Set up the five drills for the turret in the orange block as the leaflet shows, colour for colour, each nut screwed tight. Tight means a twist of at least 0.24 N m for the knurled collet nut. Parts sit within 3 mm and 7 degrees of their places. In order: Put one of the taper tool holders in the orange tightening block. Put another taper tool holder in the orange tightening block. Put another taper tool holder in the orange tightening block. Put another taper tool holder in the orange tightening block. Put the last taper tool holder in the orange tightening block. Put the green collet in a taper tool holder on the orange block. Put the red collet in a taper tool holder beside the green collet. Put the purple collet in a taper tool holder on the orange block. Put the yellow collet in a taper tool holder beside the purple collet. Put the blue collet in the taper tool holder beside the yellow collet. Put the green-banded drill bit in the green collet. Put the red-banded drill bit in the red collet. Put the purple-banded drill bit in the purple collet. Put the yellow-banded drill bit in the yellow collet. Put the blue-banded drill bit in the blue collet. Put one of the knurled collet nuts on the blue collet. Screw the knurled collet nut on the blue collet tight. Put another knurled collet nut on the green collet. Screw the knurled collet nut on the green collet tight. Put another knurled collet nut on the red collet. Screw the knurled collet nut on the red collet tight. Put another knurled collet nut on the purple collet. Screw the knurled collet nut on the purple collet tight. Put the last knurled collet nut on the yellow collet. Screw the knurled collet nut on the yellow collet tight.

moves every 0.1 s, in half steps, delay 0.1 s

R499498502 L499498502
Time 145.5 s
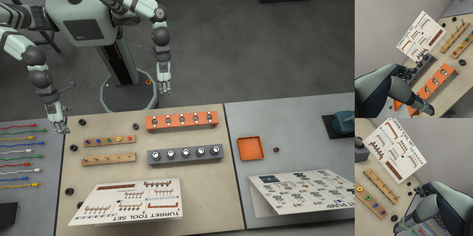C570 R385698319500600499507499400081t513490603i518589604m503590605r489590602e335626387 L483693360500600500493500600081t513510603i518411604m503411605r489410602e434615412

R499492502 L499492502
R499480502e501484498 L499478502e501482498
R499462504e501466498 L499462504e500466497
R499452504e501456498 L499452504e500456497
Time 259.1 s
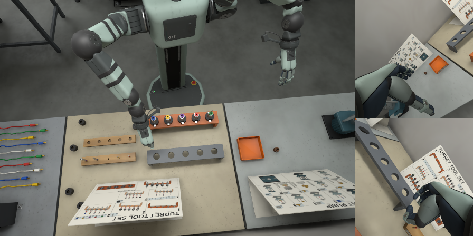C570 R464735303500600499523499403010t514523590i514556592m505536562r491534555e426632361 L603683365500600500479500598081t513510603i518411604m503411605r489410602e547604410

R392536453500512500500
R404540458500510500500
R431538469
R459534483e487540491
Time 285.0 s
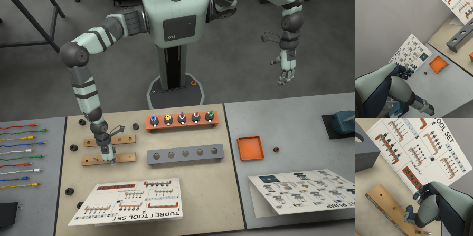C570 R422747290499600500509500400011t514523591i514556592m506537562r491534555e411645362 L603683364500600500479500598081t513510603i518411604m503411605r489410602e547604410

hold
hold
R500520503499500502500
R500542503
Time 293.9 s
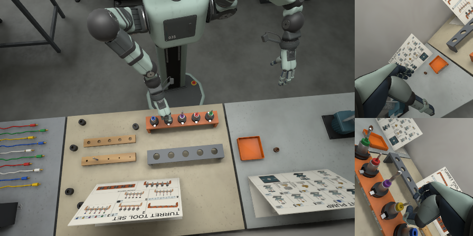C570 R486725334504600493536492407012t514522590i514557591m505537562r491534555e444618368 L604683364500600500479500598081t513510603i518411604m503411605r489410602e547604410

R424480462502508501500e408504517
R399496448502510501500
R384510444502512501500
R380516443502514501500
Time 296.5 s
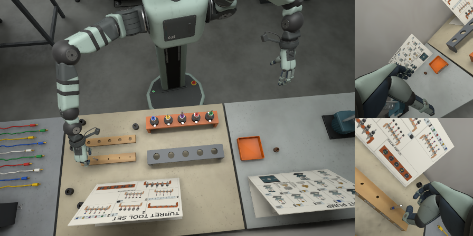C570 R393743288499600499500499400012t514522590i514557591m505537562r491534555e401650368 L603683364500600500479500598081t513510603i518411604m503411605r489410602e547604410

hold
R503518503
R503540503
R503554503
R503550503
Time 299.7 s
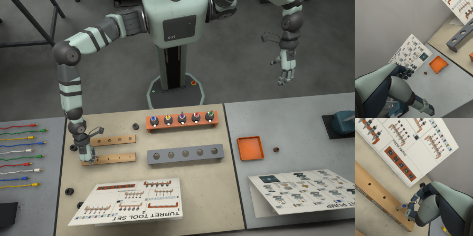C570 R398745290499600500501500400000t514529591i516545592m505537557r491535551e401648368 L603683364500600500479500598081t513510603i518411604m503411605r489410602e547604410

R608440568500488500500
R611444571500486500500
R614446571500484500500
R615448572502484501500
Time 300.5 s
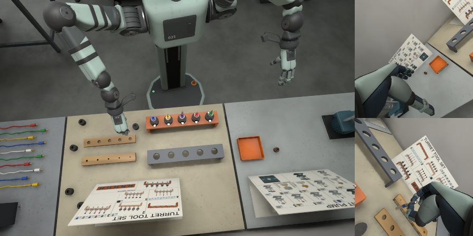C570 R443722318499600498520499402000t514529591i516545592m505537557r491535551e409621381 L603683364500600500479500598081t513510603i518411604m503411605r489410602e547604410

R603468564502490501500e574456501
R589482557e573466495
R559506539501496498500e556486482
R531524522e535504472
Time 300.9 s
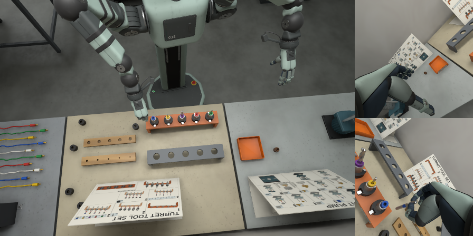C570 R465715331499600499527499404000t514529591i516545592m505537557r491535551e423612382 L603683365500600500479500598081t513510603i518411604m503411605r489410602e547604410

R511522509e517510478
Re506506490
hold
hold
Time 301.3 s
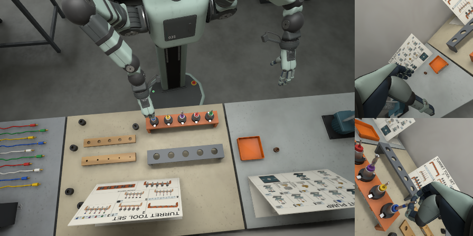C570 R469719333500600499528499404000t514529591i516545592m505537557r491535551e427612378 L603683364500600500479500598081t513510603i518411604m503411605r489410602e547604410

hold
hold
hold
hold
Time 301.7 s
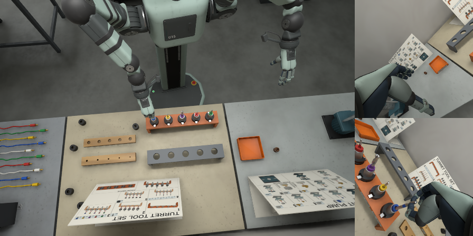C570 R469719334500600499528499404000t514529591i516545592m505537557r491535551e427612378 L603683365500600499479500598081t513510603i518411604m503411605r489410602e547604410

hold
hold
R499500502496500499500
R500500500493500499500
R500502500493500499500
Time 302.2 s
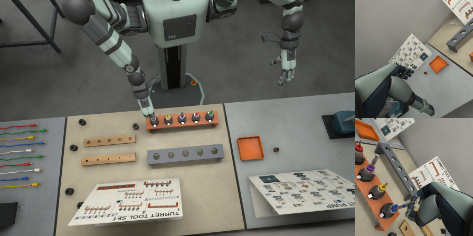C570 R469719333501600498528498404000t514529591i516545592m505537557r491535551e427612378 L603683365500600500479500598081t513510603i518411604m503411605r489410602e547604410

R502504501
R500506503
R500508503
R499510502
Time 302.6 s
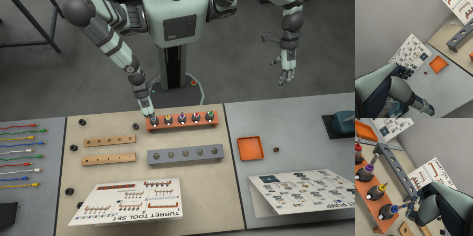C570 R469720333501600495528495404000t514529591i516545592m505537557r491535551e427613377 L603683365500600500479500598081t513510603i518411604m503411605r489410602e547604410

R499512502
R499514502
R500518503
R500520503
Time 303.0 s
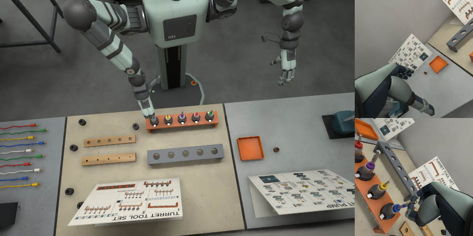C570 R469722333501600495528495404000t514529591i516545592m505537557r491535551e428615374 L603683365500600500479500598081t513510603i518411604m503411605r489410602e547604410

R500520503
R500516503
R500512503
R499508502
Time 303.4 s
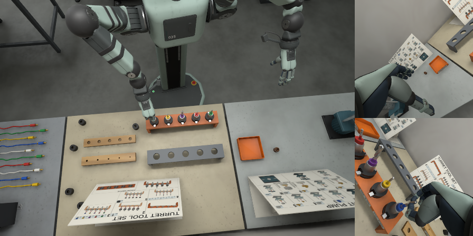C570 R469727333501600495528495404000t514529591i516545592m505537557r491535551e429618371 L603683364500600500479500598081t513510603i518411604m503411605r489410602e547604410

R500504500
hold
R500500503
hold
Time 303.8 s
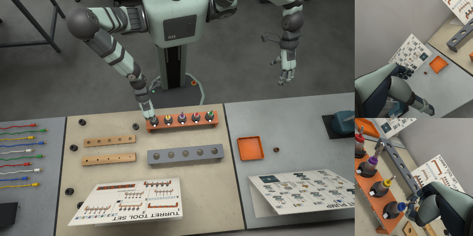C570 R469728333501600495528495404000t514529591i516545592m505537557r491535551e429619370 L603683365500600500479500598081t513510603i518411604m503411605r489410602e547604410

hold
Rt501503499i501497498
Rt500501500i500499500
Rt500499500i500501500
hold
Rt500499500i500501500
Rt500499500i500501500
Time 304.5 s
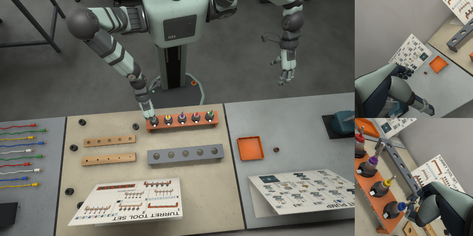C570 R469728333501600495528495404001t514528591i516547593m505537557r491535551e429619370 L603683365500600500479500598081t513510603i518411604m503411605r489410602e547604410

Rt500497500i499503500
Rt500493500i499508499m500500502r500500501
Rt500491500i499511499m500499503r500499503
Rt499490500i498512499m500500504r500499504
Rt499490500i499511500
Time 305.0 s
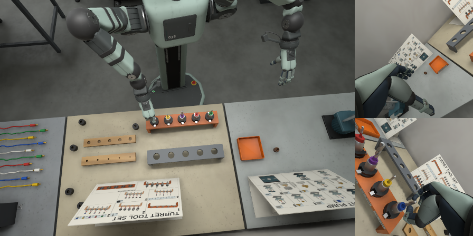C570 R469728333501600495528495404011t514522591i515554592m505536559r492535552e429619370 L603683365500600500479500598081t513510603i518411604m503411605r489410602e547604410

Rt499489501i499510500m500501502r500500502
Rt499489505i499510503
Rt499491506i499509504
Rt500496503
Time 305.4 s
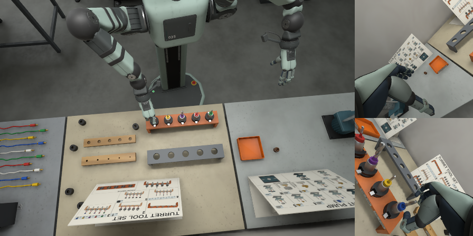C570 R469728333501600495528495404031t513509593i513568593m505537562r492534555e429619370 L603683365500600500479500598081t513510603i518411604m503411605r489410602e547604410

Rt500499500
R500494503
R500474503
R496454502
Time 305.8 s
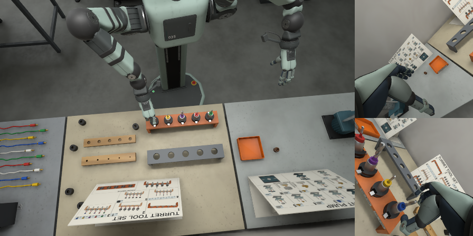C570 R469728333501600495528495404038t513505596i512574596m505537562r492534555e429619370 L603683365500600500479500598081t513510603i518411604m503411605r489410602e547604410

R475454504500502500500
R447470506500506500500e438492544
R411496507500512500500e408518541
R386518509502514501500
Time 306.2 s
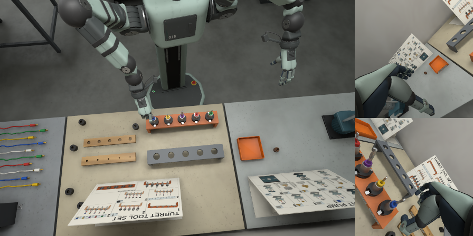C570 R464720334501600495526495404038t513505595i512574596m505537562r492534555e421614379 L604683365500600500479500598081t513510603i518411604m503411605r489410602e547604410

R369534510502518501500
R366540513503520500500e404546554
R368546514503522500500e447522542
R369546513502522501500e490500515
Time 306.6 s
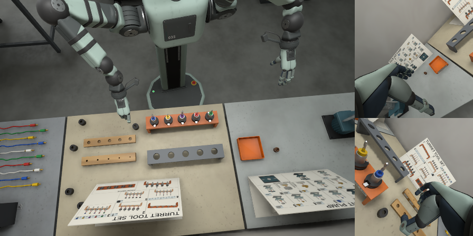C570 R438726335500600497514497401038t513505595i512574596m505537562r492534555e399623389 L603682364500600500479500598081t513510603i518411604m503411605r489410602e547604410

R366546513502522501500e512496489
R369544513502522501500e518502468
R366544513502524501500e517518454
R365546512502524501500e508534448
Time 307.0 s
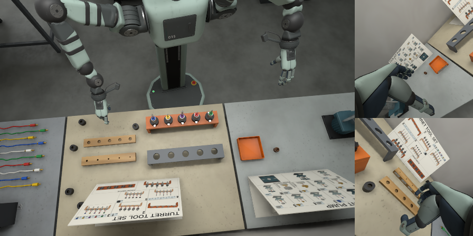C570 R410736338500600498499498400038t513505595i512574596m505537562r492534555e399624389 L603683365500600500479500598081t513510603i518411604m503411605r489410602e547604410

R366548513500522500500e484550467
R372548513500520500500e460560494
R380550512500516500500
R394552511500514500500
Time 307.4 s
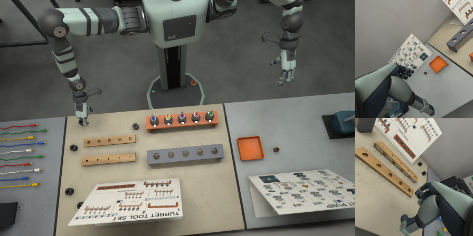C570 R382746340499600499483499401038t513505595i512574596m505537562r492534555e396633383 L603683364500600500479500598081t513510603i518411604m503411605r489410602e547604410

R425550509
R455542506499504502500
R482524503
hold
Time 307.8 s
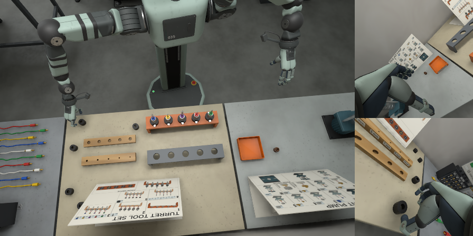C570 R365757342499600500477500403038t513505595i512574596m505537562r492534555e388645385 L603682365500600500479500598081t513510603i518411604m503411605r489410602e547604410

hold
hold
R500498503
hold
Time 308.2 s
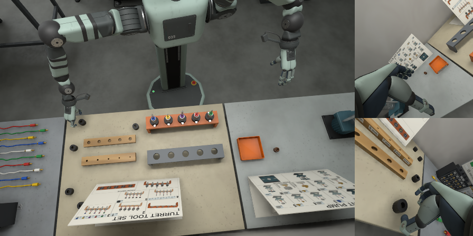C570 R364758342499600499477499403038t513505595i512574596m505537562r492534555e387646385 L603683365500600500479500598081t513510603i518411604m503411605r489410602e547604410

Ri500501501m500500501
Rt500497504i501505505m500500510
Rt502492507i504510508m499511528
Rt501487507i504512506m499537539
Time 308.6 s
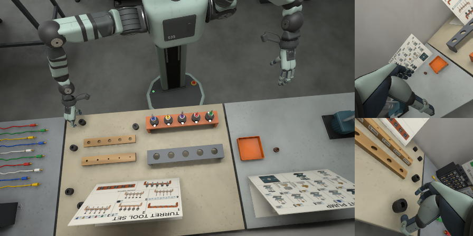C570 R364758342499600499477499403039t513504596i513576598m505536565r492534555e387647386 L603683364500600500479500598081t513510603i518411604m503411605r489410602e547604410

Rt502488504i505509503m500548531
Rt499494501i504504501
Rt499498500m501522502
Rm501509499
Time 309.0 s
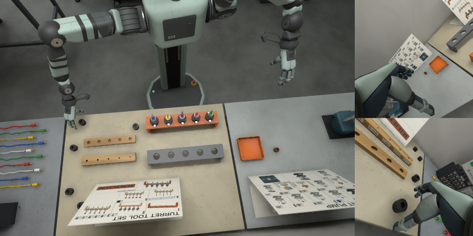C570 R364758342499600499477499403081t514490603i518589604m504580606r492534555e387647386 L603683365500600500479500598081t513510603i518411604m503411605r489410602e547604410

Rt499499500i501500500
hold
hold
R504510501t500503501i500493501m500496500
R504524501t500507501i500490501m500493500
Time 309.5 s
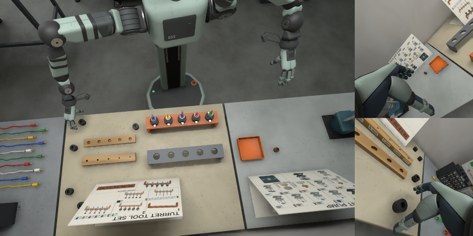C570 R364758342499600499477499403081t513489603i520589604m505589605r492534555e387647386 L603683365500600500479500598081t513510603i518411604m503411605r489410602e547604410

R503534503t500510501i500488501m500490500
R500532503t500511500i500489500m500489500
R502522501t500510500i500489500m500489500
R502512501t500510500i500489500m500489500
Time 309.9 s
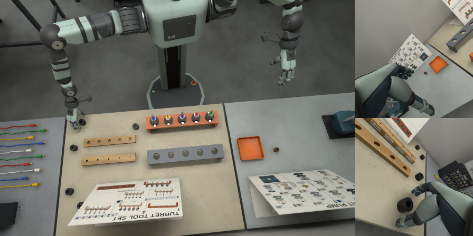C570 R365764342499600500477499403065t513500605i520575605m505579605r492534555e385652386 L603683364500600500479500598081t513510603i518411604m503411605r489410602e547604410

R503504503t500511500i500489500m500489500
R503500503t500512500i500489500m500489500
Rt500511500i500495500m500489500
Rt500510500i500495500m500495500
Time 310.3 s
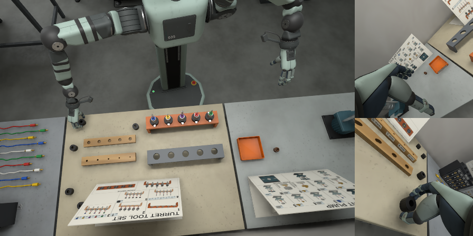C570 R365766341499600499477499403038t513513605i520561605m505565605r492534555e384654387 L603683365500600500479500598081t513510603i518411604m503411605r489410602e547604410

Rt500503500i500496500m500495500
Ri500498499m500499499
Rt500507499i499496499m500496499r500500499
Rt501513497i499494498m500495498r500500497
Rt501514496m500494498
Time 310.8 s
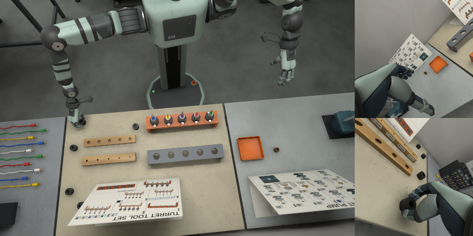C570 R365766341499600500477499403029t513517605i520558605m505559605r492534555e384654387 L603683365500600500479500598081t513510603i518411604m503411605r489410602e547604410

Rt501515496i499492498m500492498
R503496503r500500498
Ri499491498r500500498
Rr500500498
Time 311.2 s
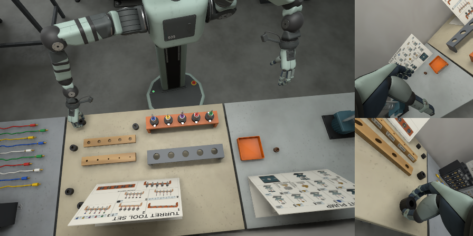C570 R365766342499600500477499403027t513519604i520558605m505559605r492534552e384654387 L603683364500600500479500598081t513510603i518411604m503411605r489410602e547604410

hold
R504486501500496500500r500501498
R511462502500488500500
R535442499500470500500
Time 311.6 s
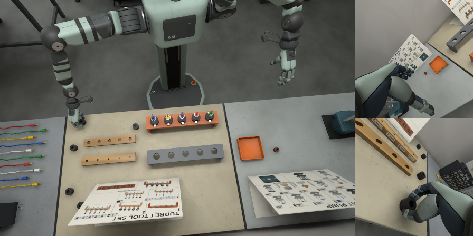C570 R365765342499600500478499403027t513519604i520558605m505558605r492534550e384653387 L603683364500600500479500598081t513510603i518411604m503411605r489410602e547604410

R569430497500446500500r500501498e531442482
R595428495500424500500e536442481
R612428494500408500500e541448475
R617434494500398500500e546456469
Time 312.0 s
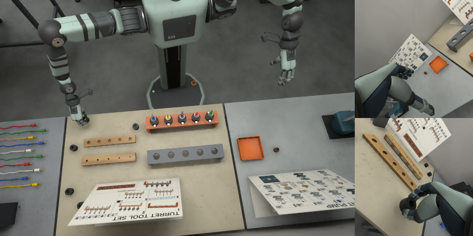C570 R377752341499600500512500401027t513519604i520557605m505558605r491536547e391642383 L603683365500600500479500598081t513510603i518411604m503411605r489410602e547604410

R614442494501394498500
R609446494501394498500
R605448496501394498500
R605448496500394500500
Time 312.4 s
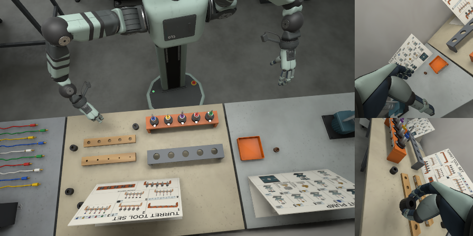C570 R400740339499600500576501435027t513519604i520557605m505558605r491536547e401634376 L603683364500600500479500598081t513510603i518411604m503411605r489410602e547604409

R603450495500394500500
R603450495501394498500
R605448496501394498500
R607448496501396498500
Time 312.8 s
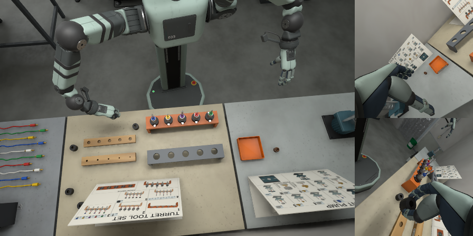C570 R422730337499600499600501506027t513519604i520557605m505558605r491536547e418629367 L603683364500600500479500598081t513510603i518411604m503411605r489410602e547604410

R613446496500394500500
R617446494500396500500
R623446493500402500500
R619454495502416501500
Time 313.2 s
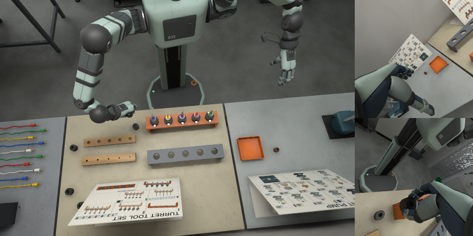C570 R445719335500600499568501573027t513519604i520557605m505558605r491536547e440626361 L603683364500600500479500598081t513510603i518411604m503411605r489410602e547604410

R606466497500434500500
R579488498501458498500
R547512498
R518522500
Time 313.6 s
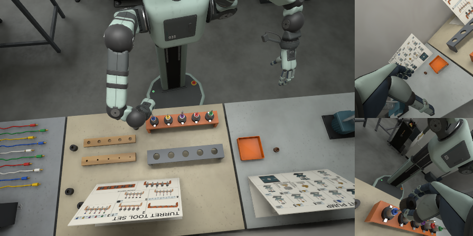C570 R468712334500600499525501597027t513519604i520557605m505558605r491536547e455627361 L604683365500600500479500598081t513510603i518411604m503411605r489410602e547604410

hold
R497502503498500499500
hold
hold
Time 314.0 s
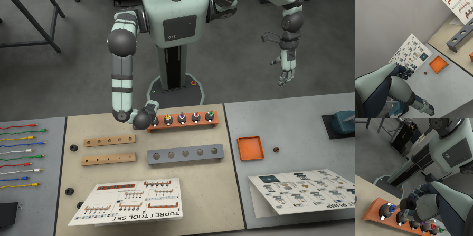C570 R470715334500600500524500597027t513519604i520557605m505558605r491536547e457629360 L603683364500600500479500598081t513510603i518411604m503411605r489410602e547604410

R500500503
R499508502
R496522505500500494500
R496534505
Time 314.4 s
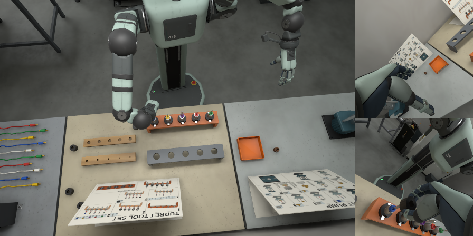C570 R470716334500600500524500597027t513519604i520557605m505558605r491536547e457629360 L603683365500600500479500598081t513510603i518411604m503411605r489410602e547604410

R496542505
R497544503
R500546503
R500544503
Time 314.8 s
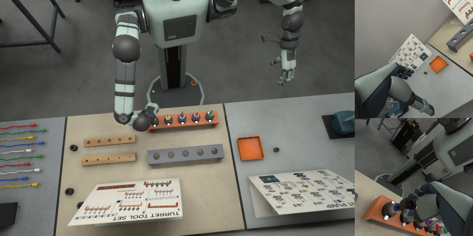C570 R469724334503600500524500597027t513519604i520557605m505558605r491536547e459634357 L603683365500600500479500598081t513510603i518411604m503411605r489410602e547604410

R500540503
R497530503
R497518503499500504500
R500506503499512504500
